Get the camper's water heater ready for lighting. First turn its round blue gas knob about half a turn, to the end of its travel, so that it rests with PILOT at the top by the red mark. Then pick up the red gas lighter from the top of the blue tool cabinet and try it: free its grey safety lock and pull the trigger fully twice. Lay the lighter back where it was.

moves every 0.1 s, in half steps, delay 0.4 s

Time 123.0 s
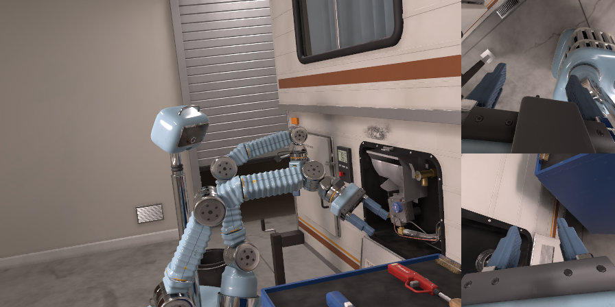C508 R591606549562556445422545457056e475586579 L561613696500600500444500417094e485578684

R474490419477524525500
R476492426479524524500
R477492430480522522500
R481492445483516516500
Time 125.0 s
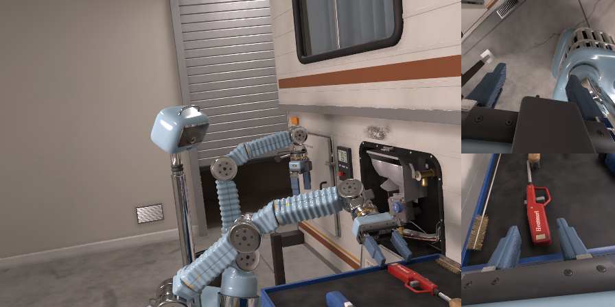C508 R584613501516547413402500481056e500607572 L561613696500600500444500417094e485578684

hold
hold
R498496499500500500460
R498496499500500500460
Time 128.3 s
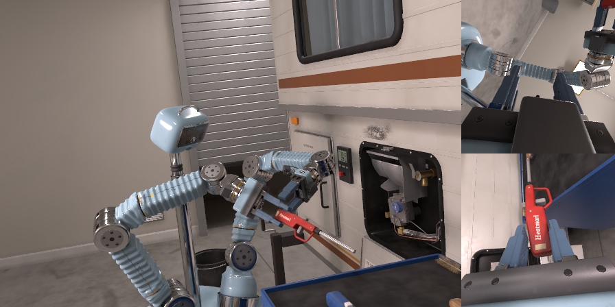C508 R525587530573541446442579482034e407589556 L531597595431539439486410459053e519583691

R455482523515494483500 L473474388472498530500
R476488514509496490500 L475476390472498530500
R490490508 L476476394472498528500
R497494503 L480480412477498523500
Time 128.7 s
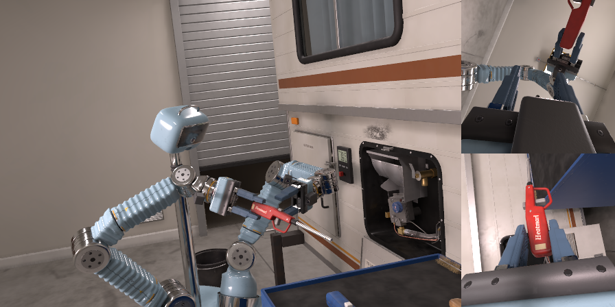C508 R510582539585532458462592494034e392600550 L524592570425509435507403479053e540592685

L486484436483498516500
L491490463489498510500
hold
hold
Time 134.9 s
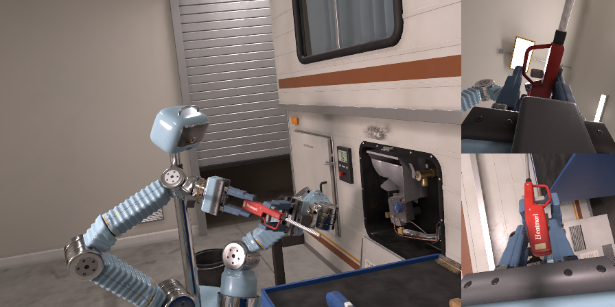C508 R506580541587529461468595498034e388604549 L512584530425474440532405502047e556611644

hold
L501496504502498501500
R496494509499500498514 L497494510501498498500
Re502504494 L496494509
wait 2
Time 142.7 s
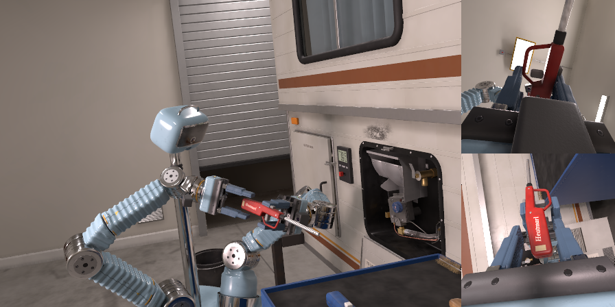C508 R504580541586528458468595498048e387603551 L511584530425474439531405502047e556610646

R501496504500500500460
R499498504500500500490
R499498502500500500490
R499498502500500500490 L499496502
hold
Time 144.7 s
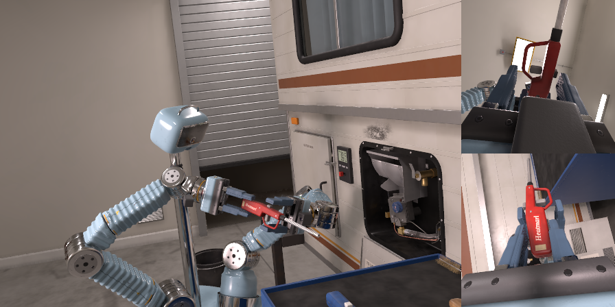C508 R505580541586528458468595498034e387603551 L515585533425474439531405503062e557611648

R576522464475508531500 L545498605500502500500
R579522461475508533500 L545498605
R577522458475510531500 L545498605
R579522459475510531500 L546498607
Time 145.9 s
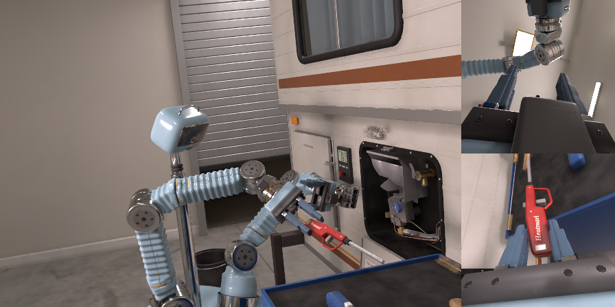C508 R545592520555546431421556474034e430580565 L544587587426474438531405503062e553604694

R588532455473508530500
R591538451475508531500
R591540451478508529500
R579542459483508525500
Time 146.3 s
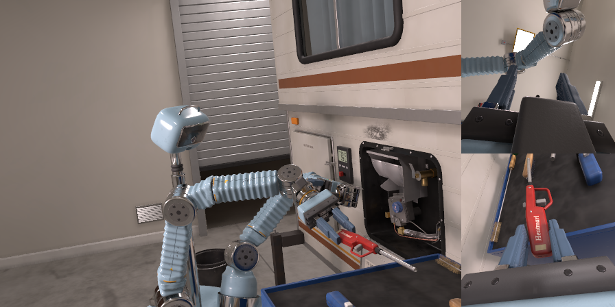C508 R561597511540544420410532472034e455581570 L545587589425474439531405503062e552604696

R558544468493506519500
R535540478503506513500
R516534488512504509500
R503526495513502505500
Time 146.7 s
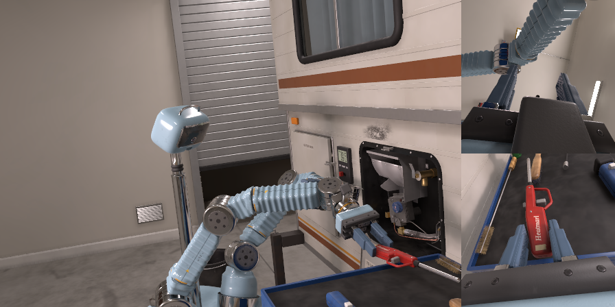C508 R579605501526539412404508475034e483592573 L545587589425474439531405503062e552604696

R497516497510502503500
R496508499506502500500
hold
R498502499
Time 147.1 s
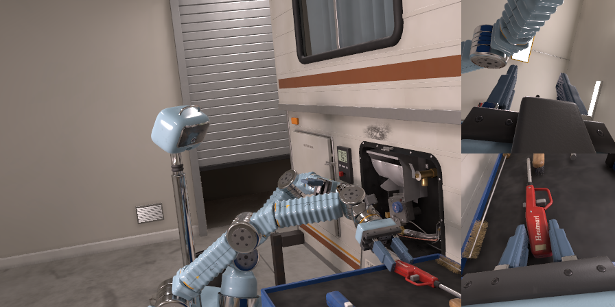C508 R586614497519544412402500478034e499606570 L545587589425474439531405503062e552604696

hold
hold
hold
hold
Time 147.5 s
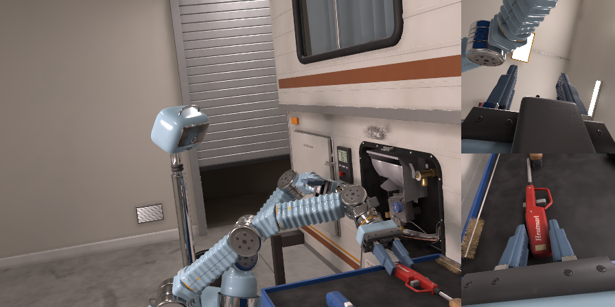C508 R585615497518547414402500479034e500608569 L545587589425474439531405503062e552604696

hold
L495496497
hold
hold
L498498499
hold
R498502499500500500521
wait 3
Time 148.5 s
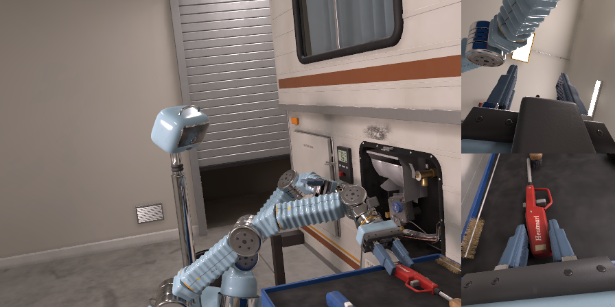C508 R585615497518547414402500479034e500608569 L545587588425474439531405503062e552604696

R498494501
R496486509
R493476521
R487458540
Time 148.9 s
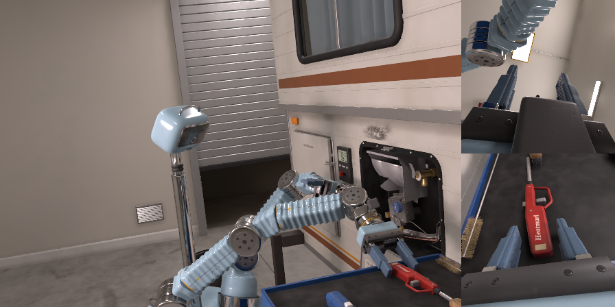C508 R586616497518547414402500479055e500608569 L545587588425474439531405503062e552604696

R483444556
R482430570
R480426575
R483436566
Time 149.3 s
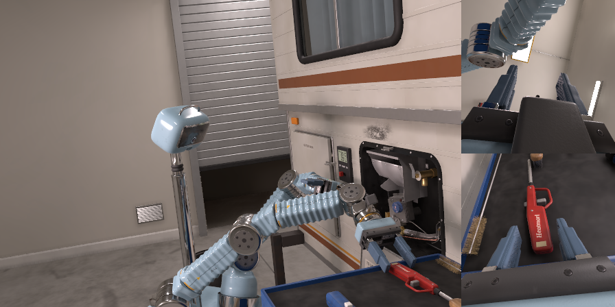C508 R585613500518547414402500479055e500607570 L545587588425474439531405503062e552604696

R485452550
R491472527
hold
hold
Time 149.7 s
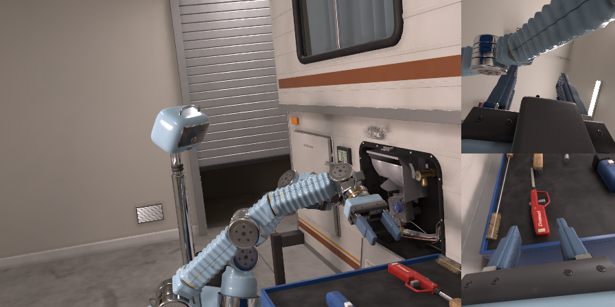C508 R582600514519547414402500479055e499605576 L545587588425474439531405503062e552604696

R496498499
hold
hold
hold
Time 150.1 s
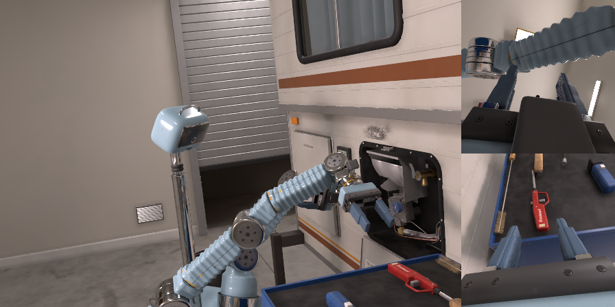C508 R581595519518548414402500479055e501607579 L545587588425474439531405503062e552604695

hold
hold
hold
hold
hold
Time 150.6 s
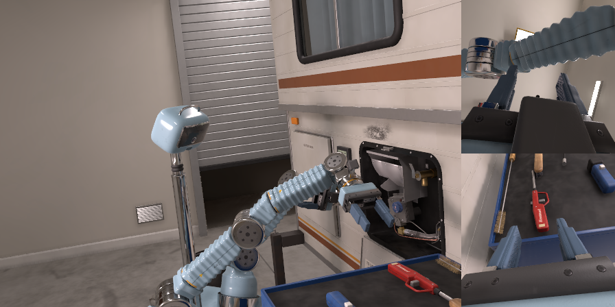C508 R581595519518547414402500479055e501607579 L545587588425474439531405503062e552604696

hold
hold
hold
hold
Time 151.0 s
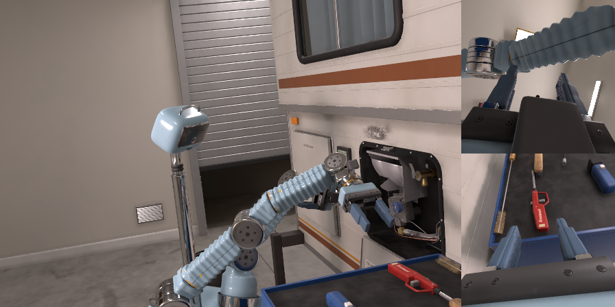C508 R581595519518547414402500479055e501607579 L545587588425474439531405503062e552604696

done
